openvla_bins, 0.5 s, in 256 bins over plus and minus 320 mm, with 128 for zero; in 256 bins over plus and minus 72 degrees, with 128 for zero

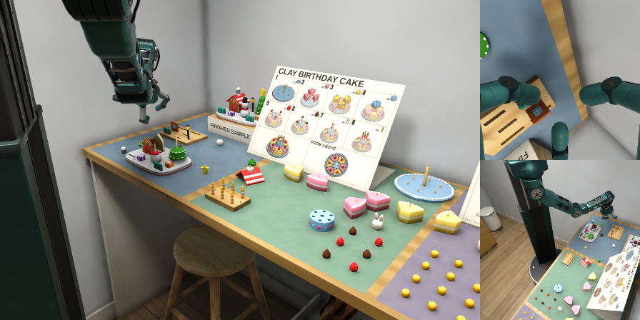R -319 -168 1365, -6 49 87, 12 -86 49, 44, tips 0 -30 137, 26 15 136, -26 15 137. Base. Camera 498, 0 -91 -41

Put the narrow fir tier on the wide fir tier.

124 131 122 105 173 188 75 128 128 128 128 128 128 128 128 128 128 128 128
